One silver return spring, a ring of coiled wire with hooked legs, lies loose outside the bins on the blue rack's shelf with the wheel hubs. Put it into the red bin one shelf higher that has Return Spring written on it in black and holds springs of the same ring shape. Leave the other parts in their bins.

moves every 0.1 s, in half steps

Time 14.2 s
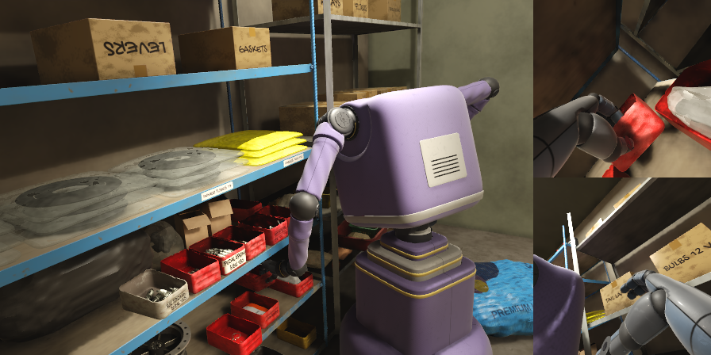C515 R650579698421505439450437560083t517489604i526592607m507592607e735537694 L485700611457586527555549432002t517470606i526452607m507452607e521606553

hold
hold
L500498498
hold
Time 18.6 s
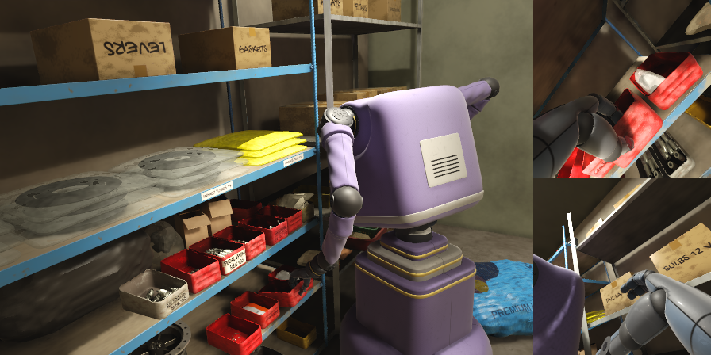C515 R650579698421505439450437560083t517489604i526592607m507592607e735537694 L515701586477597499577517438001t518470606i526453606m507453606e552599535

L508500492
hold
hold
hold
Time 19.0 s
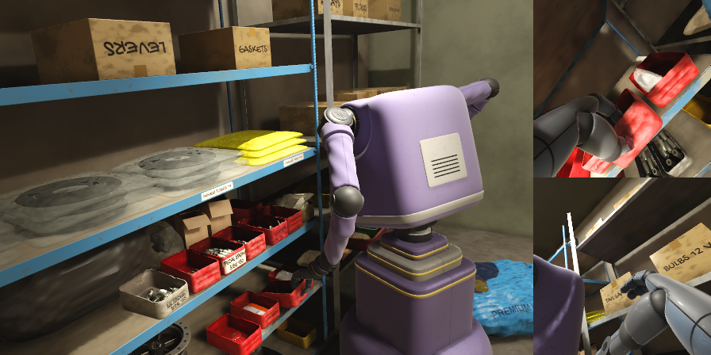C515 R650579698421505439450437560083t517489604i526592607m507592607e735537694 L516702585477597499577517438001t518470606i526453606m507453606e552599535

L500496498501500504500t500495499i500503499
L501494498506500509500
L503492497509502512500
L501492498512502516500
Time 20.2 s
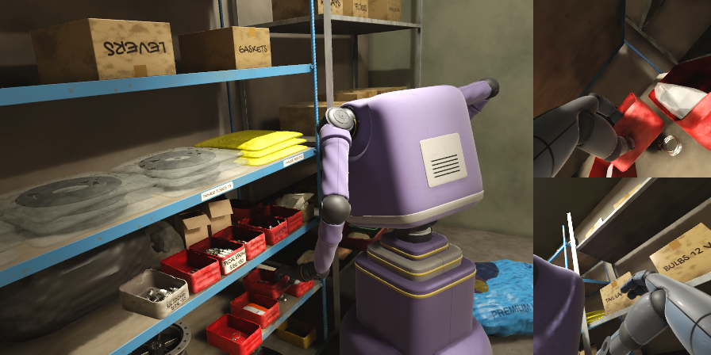C515 R650579698421505439450437560083t517489604i526592607m507592607e735537694 L499701599454587519566548442002t517470606i526453607m507452607e544608544

L438516548
L439520546
L451526536
L463530527
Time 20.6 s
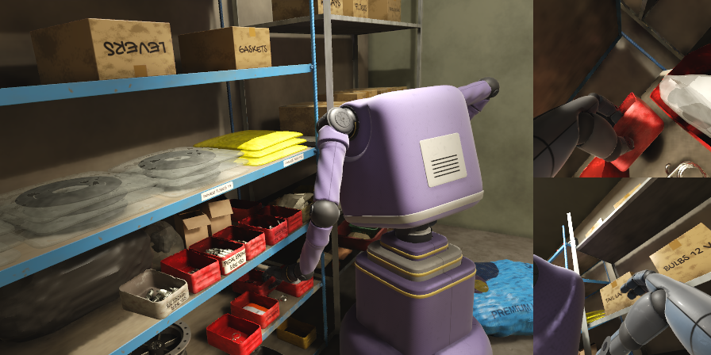C515 R650579698421505439450437560083t517489604i526592607m507592607e735537694 L487706609453586520565549442002t517470606i526453607m507452607e537614554

L476528518502500501500
L486522510
L493514504
L498508500
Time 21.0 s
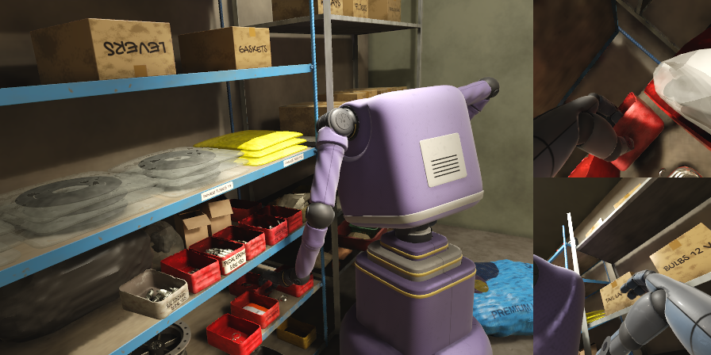C515 R650579698421505439450437560083t517489604i526592607m507592607e735537694 L484711611453586521565550442002t517470606i526453607m507453607e535618562

L500502500
hold
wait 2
L500500498t500497499i500502499m500501499
L500500498500500502500t500501500i500501500m500501500
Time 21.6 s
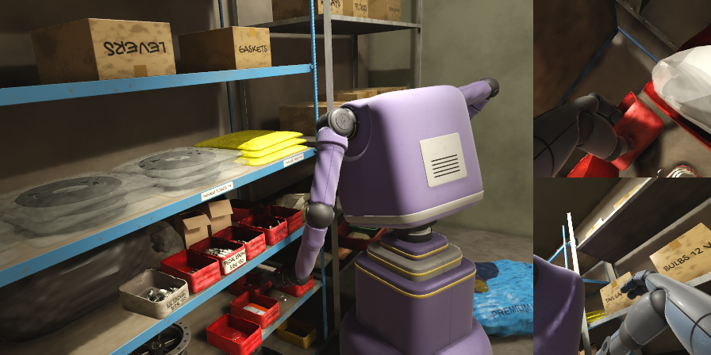C515 R650579698421505439450437560083t517489604i526592607m507592607e735537694 L484712611453586521565550442002t517470606i526453606m507453606e534619563

Lt500502500i500498500m500498500
L502496500t500504500i500496500m500496500
L502488500500500498500t500510500i500488500m500488500
L503476497497502495500t500520500i500478500m500480500
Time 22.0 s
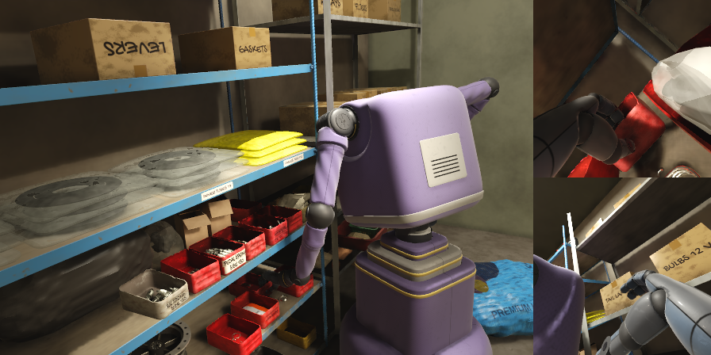C515 R650579698421505439450437560083t517489604i526592607m507592607e735537694 L484711611453586521565550442012t517475606i526447607m507447607e535618562

L509464494496504491500t500516500i500482500m500482500e509474451
L519458493495508489500
L530462489495516487500
L537474485494520483500
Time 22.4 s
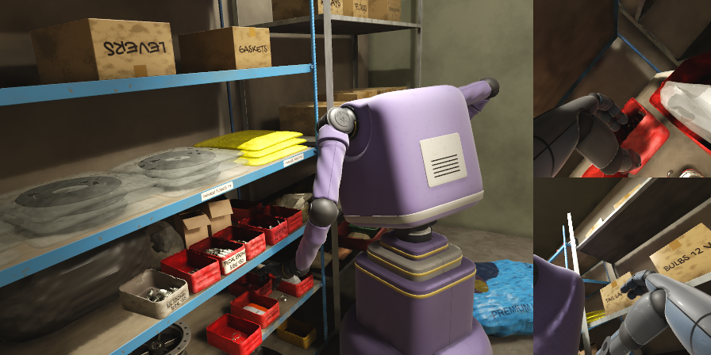C515 R650579698421505439450437560083t517489604i526592607m507592607e735537694 L488703609462590520564542436045t517490606i526430607m507430607e536611550

L540488486491522482500
L540502488491522482500
L536514489491520482500
L533522490491520482500
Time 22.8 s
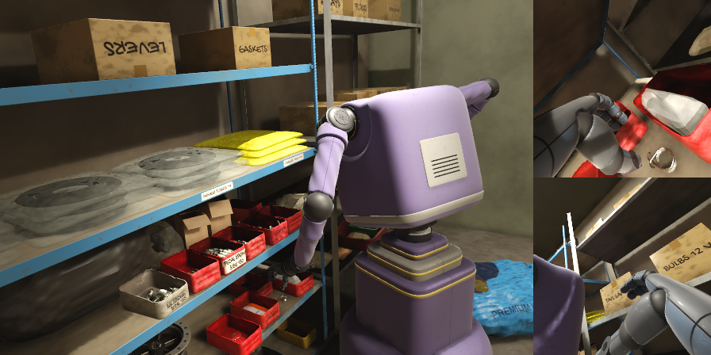C515 R650579698421505439450437560083t517489604i526592607m507592607e735537694 L497704607478596518558528423046t517491606i526429607m507429607e531605545

L525528494490518484500
L517528496490514486500
L514526499493510489500
L508520498494508493500
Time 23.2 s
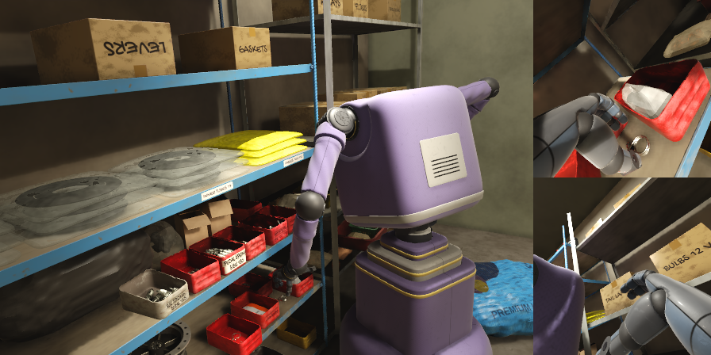C515 R650579698421505439450437560083t517489604i526592607m507592607e735537694 L502709606489598514552518416046t517491606i526429607m507429607e525605549

L504512499495506497500
L502506500
L502502500500500498500
hold
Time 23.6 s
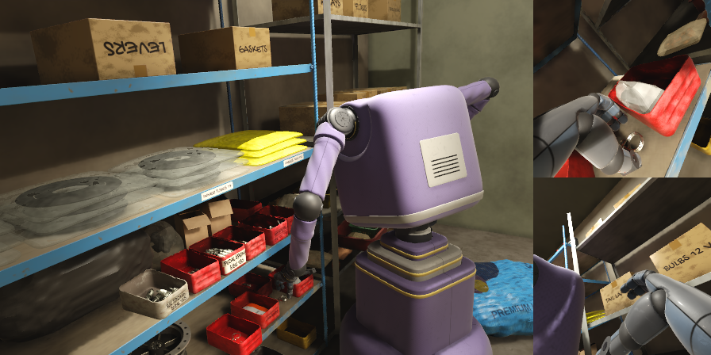C515 R650579698421505439450437560083t517489604i526592607m507592607e735537694 L503712606493599512549514414046t517491606i526429607m507429607e524606550

hold
hold
L499500502498500499500
L497504505495500497500
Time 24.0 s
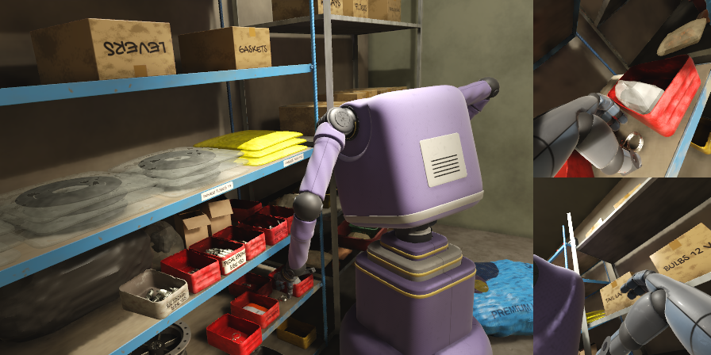C515 R650579698421505439450437560083t517489604i526592607m507592607e735537694 L503712606493599511550513414046t517491606i526429607m507429607e524606550

L495506505495502497500
L495506505495502497500
L497508505495500497500
L500508502495500497500
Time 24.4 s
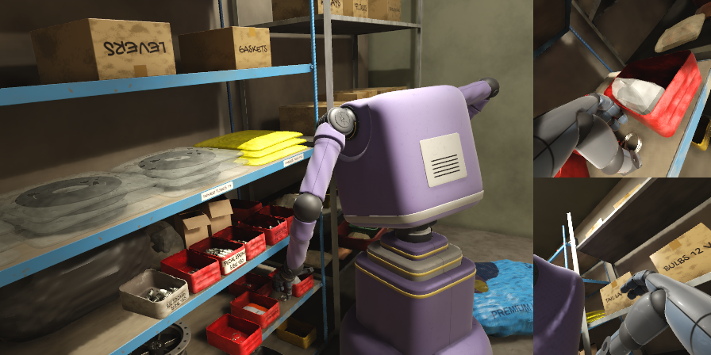C515 R650579698421505439450437560083t517489604i526592607m507592607e735537694 L502715607496600507549508413046t517491606i526429607m507429607e524607552

L500508500495500497500
L498508500
L498508500
L500508498
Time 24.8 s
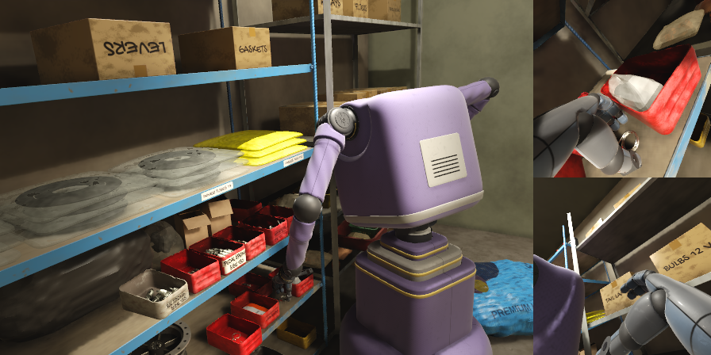C515 R650579698421505439450437560083t517489604i526592607m507592607e735537694 L502717607497600505549506413046t517491606i526429607m507429607e524609554

L500510498
L500510500
L500508498
L500508498
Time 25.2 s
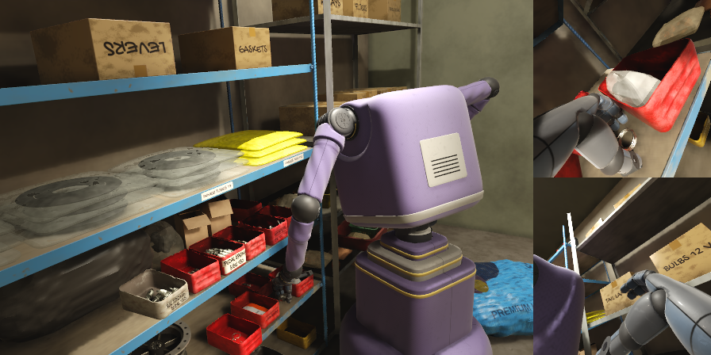C515 R650579698421505439450437560083t517489604i526592607m507592607e735537694 L502719607497600505549506413047t517492606i526429607m507429607e523610556

L501498498
Lt499498500
hold
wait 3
Lt500495500i500505500m500505500
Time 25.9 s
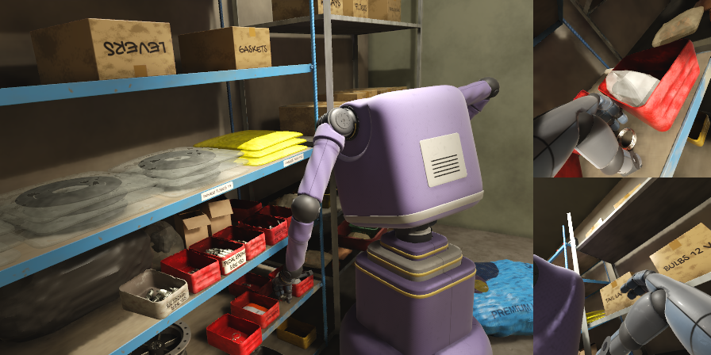C515 R650579698421505439450437560083t517489604i526592607m507592607e735537694 L502719607497600505549506413046t517491606i526429607m507429607e523610556

hold
Li500505500m500505500
Lt500496500i500505500m500505500
Lt500496500i500506500m500506500
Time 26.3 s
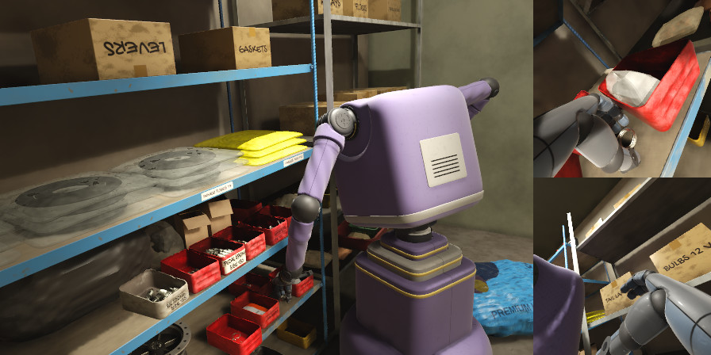C515 R650579698421505439450437560083t517489604i526592607m507592607e735537694 L502719607497600505549506413036t517487606i526435607m507435607e523609556

Lt500496500i500506500m500506500
Lt500495500i500506500m500506500
Lt500495500i500506500m500506500
Lt500499500i500506500m500501500
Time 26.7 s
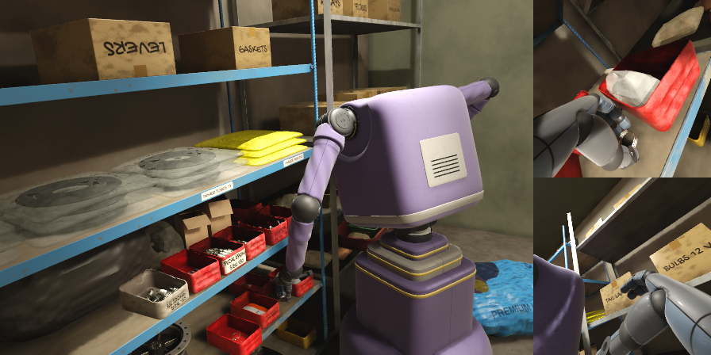C515 R650579698421505439450437560083t517489604i526592607m507592607e735537694 L502719607497600505549506413026t517484606i526442607m507442607e523609556

Lt500498499i500501499m500501499
Lt500494499i500503499m500502499
Lt500490498i500505498m500503499
hold
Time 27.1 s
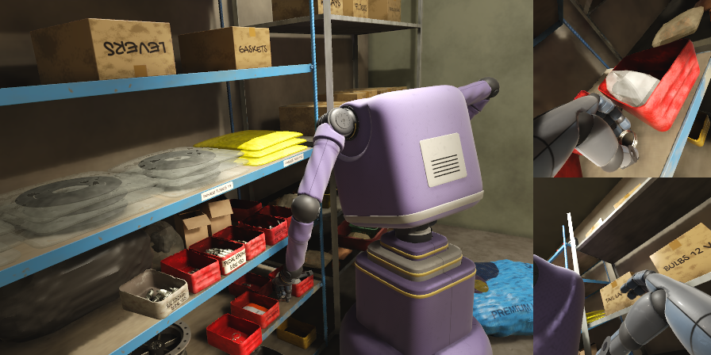C515 R650579698421505439450437560083t517489604i526592607m507592607e735537694 L502719607497600505549506413025t517483606i526443607m507443607e523609556

Lt500492499
hold
hold
L501488496502498501500
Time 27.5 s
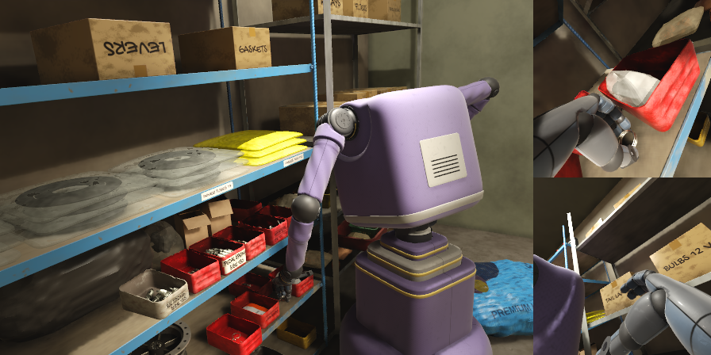C515 R650579698421505439450437560083t517489604i526592607m507592607e735537694 L502718607497600505549506413025t517483606i526443607m507443607e523609556

L504474491505498505500
L512462481508498508500
L519454469511496512500
L532450453514494515500
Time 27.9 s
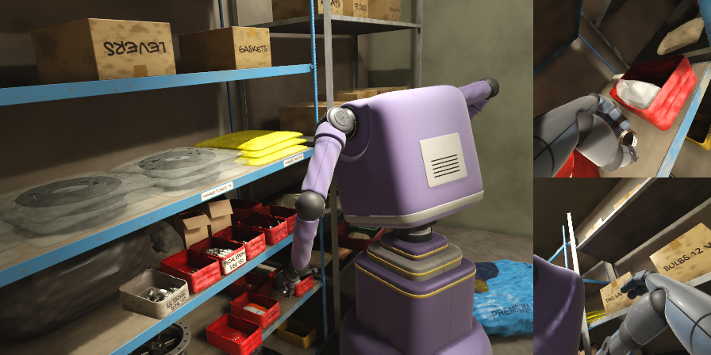C515 R650579698421505439450437560083t517489604i526592607m507592607e735537694 L505710602490599512551515415024t517483606i526443607m507443607e526605548

L539446441514494517500
L542444436512492516500
L544444436512492516500e534460453
L542444436512492514500e531458458
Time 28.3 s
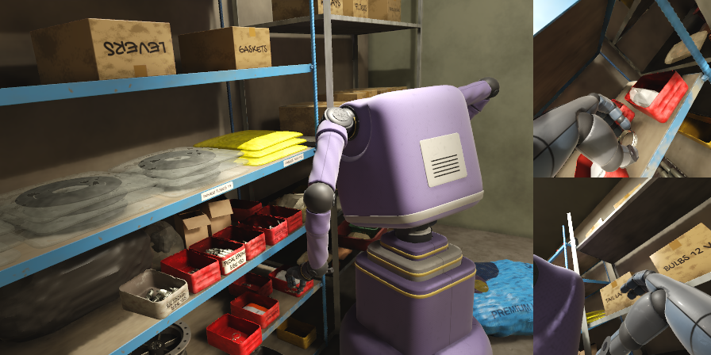C515 R650579698421505439450437560083t517489604i526592607m507592607e735537694 L514697588477595520553529421024t517483606i526443607m507443607e532595537

L539442439509492510500e526454461
L530444447506494509500
L527448457506496507500
L519454469503496505500
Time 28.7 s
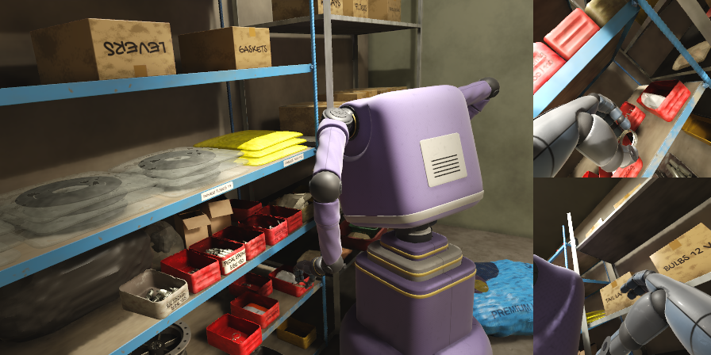C515 R650579698421505439450437560083t517489604i526592607m507592607e735537694 L520685578471593523555536425024t517483606i526443607m507443607e536585529

L513464478503496503500
L509476486
L506484490
hold
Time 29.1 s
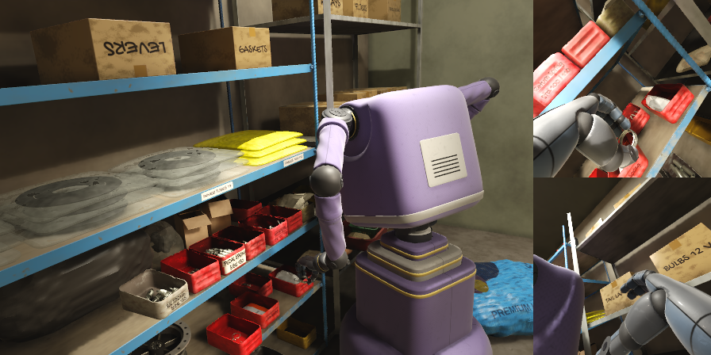C515 R650579698421505439450437560083t517489604i526592607m507592607e735537694 L521680575469592523556537426024t517483606i526443607m507443607e536580527

hold
L500498498
hold
hold
R501492498 L500494500
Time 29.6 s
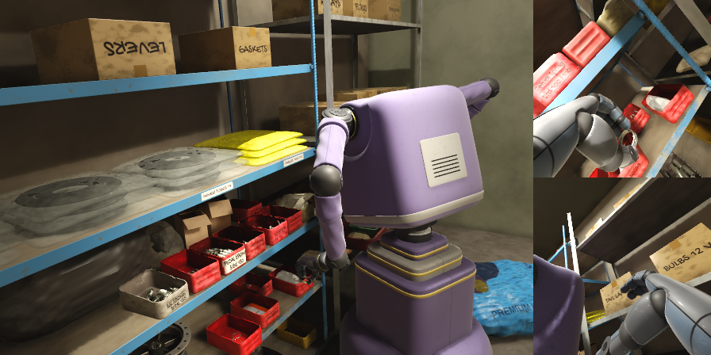C515 R650579698421505439450437560083t517489604i526592607m507592607e735537694 L521680575469592523556537426024t517483606i526443607m507443607e536579526

R501482498e501486498 L500484500e493488498
R501470496e503478497 L500474500e491478496
R501462496e507474494 L500464500e492470494
R501456498e508470492 L500456498502500501500e494464491
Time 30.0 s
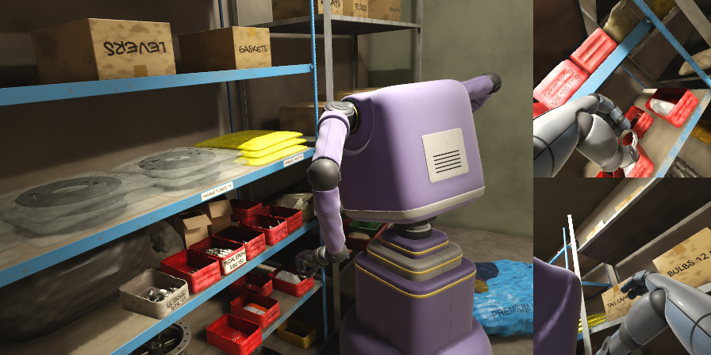C515 R650572698421505439450437560083t517489604i526592607m507592607e736532693 L521674575469592524556538426024t517483606i526443607m507443607e535574525

R501448498502500500500e507462488 L500448500e493456489
R501442498e507456486 L500442500e491448488
R500444498e507458488 L500444500e493450487
R500452498e506466490 L500452498e497456488
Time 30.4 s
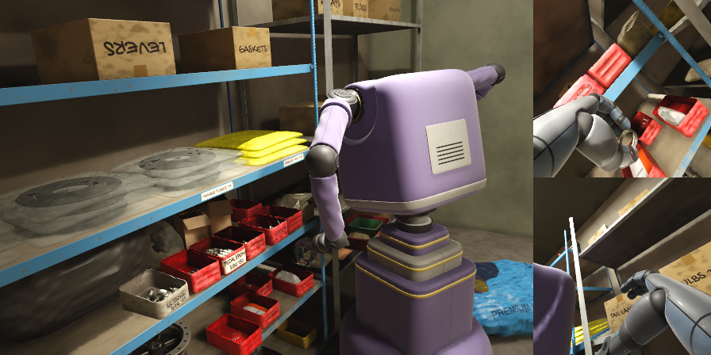C515 R650560697421506439450436559083t517489604i526592607m507592607e738523689 L521662575469592524555538426024t517483606i526443607m507443607e533564523

R500460500e506472492 L501460498e500464492
R502458500e506472492 L500458500e500464492
R501456498e506468492 L500456500e502460491
R500456498e506468492 L501456498e502460491
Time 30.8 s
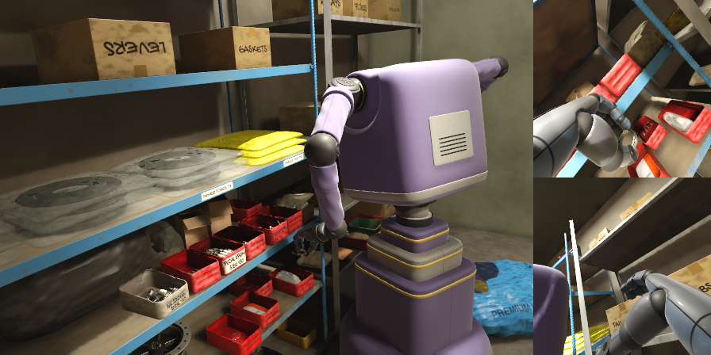C515 R650552697421506439450436559083t517489604i526592607m507592607e739516688 L521654575469592524555538426024t517483606i526443607m507443607e533555521

R500456498e506468492 L502456500e502460491
R501452498e506464492 L500452500e502456489
R502454500e504466493 L500452498e502456489
R500460500e505472495 L500460498e502464491
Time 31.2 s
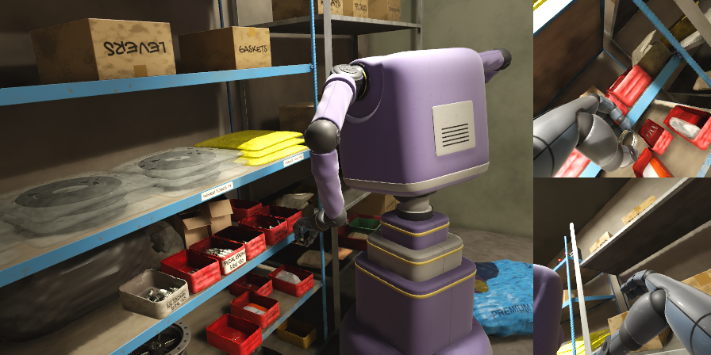C515 R650541698421506439450437559083t517489604i526592607m507592607e740508686 L521643575469592524555538426024t517483606i526443607m507443607e533546519

R500462498e503472495 L500462500e501466494
R500460498e503470495 L502460500e501464494
R501458498e505468495 L501460498e502462493
R501458498e505468495 L501458498e504460493
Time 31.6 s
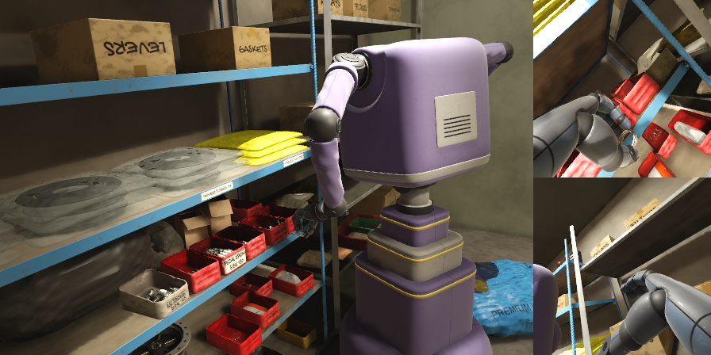C515 R650533698421506439450437559083t517489604i526592607m507592607e741501684 L521635575469592524555538426024t517483606i526443607m507443607e534538517

R500456500e503466495 L501454498e502458491
R500460500e503468495 L501458498500500498500e502462493
R500466498e501472498 L500466498e505468495
R500474498498500500500e501478498 L500474498e508476498
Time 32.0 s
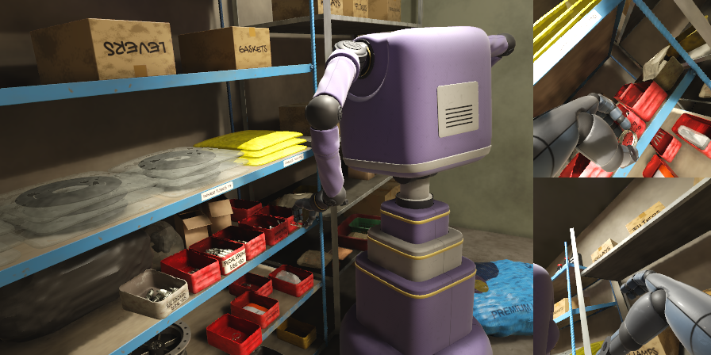C515 R650526698421506439450437559083t517489604i526592607m507592607e742494684 L521627575470592524556537426024t517483606i526443607m507443607e535530516

R502486500 L500486500
hold
hold
R500494498
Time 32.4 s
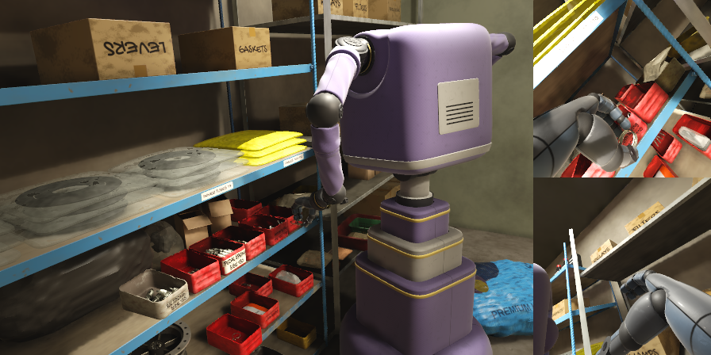C515 R650524698421505439450437560083t517489604i526592607m507592607e742493684 L521626575470592524556537426024t517483606i526443607m507443607e535528516

hold
hold
L487488505
L472480513
